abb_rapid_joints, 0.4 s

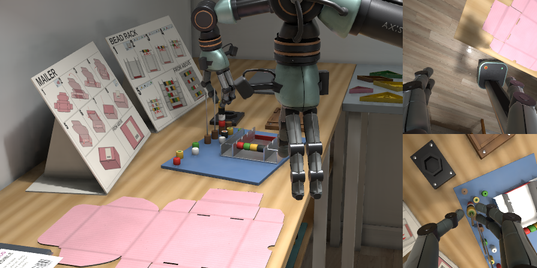R joints 11 35 63 28 -86 -141, 402 -538 107, -16 -8 -98, -60 80 3, 20, tips 0 -19 145, 12 18 146, -12 18 147. L joints -1 36 115 38 -109 105, 396 363 262, 0 0 -100, 0 -100 0, 126, tips 0 75 145, 12 -74 147, -12 -74 147. Torso joints 931. Base. Camera 586 1206 599, -7 -95 -32, -100 8 -2
T_ROB_R: MoveAbsJ [10.6,34.8,63.0,27.9,-85.7,-141.4], vmax, fine, tool0;
T_ROB_R: g_MoveTo 20.0;
T_ROB_R: Set_thumb [0.0,-19.0,145.3];
T_ROB_R: Set_index [11.5,18.1,146.1];
T_ROB_R: Set_middle [-11.5,18.1,146.7];
T_ROB_L: MoveAbsJ [-1.5,35.7,114.8,38.0,-108.5,104.9], vmax, fine, tool0;
T_ROB_L: g_MoveTo 126.1;
T_ROB_L: Set_thumb [0.0,75.1,145.4];
T_ROB_L: Set_index [11.5,-74.1,146.5];
T_ROB_L: Set_middle [-11.5,-74.1,146.5];
Set_torso [930.7];
Set_base [0.0,0.0,0.0];

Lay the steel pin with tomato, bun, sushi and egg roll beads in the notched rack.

T_ROB_R: MoveAbsJ [9.3,36.5,67.0,29.7,-88.2,-140.1], vmax, fine, tool0;
T_ROB_R: g_MoveTo 20.3;
T_ROB_R: Set_thumb [0.0,-18.9,145.3];
T_ROB_R: Set_index [11.5,18.4,146.1];
T_ROB_R: Set_middle [-11.5,18.2,146.7];
T_ROB_L: MoveAbsJ [-1.6,35.7,114.9,38.0,-108.4,105.0], vmax, fine, tool0;
